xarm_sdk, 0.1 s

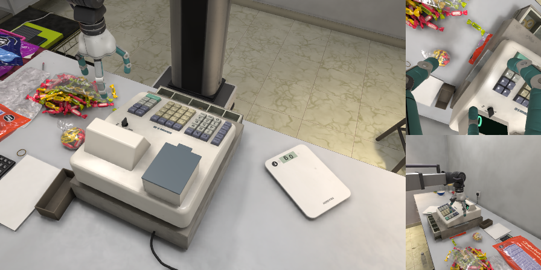R 691 71 233, 0 0 -100, 0 100 0, 115, tips 0 -67 147, 56 33 147, -56 32 147. Camera 1235 557 812, -61 -21 -76, -38 92 5
arm.set_servo_cartesian([690.8, 71.0, 232.6, 179.7, -0.1, -180.0])
arm.set_gripper_position(690)
arm.move_thumb(0.0, -66.6, 146.6)
arm.move_index(56.5, 32.8, 146.6)
arm.move_middle(-56.4, 32.4, 146.6)

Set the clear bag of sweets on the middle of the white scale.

arm.set_servo_cartesian([719.8, 27.1, 232.5, 180.0, 0.0, -180.0])
arm.set_gripper_position(701)
arm.move_thumb(0.0, -67.1, 146.1)
arm.move_index(57.8, 33.8, 146.3)
arm.move_middle(-57.8, 33.1, 146.3)
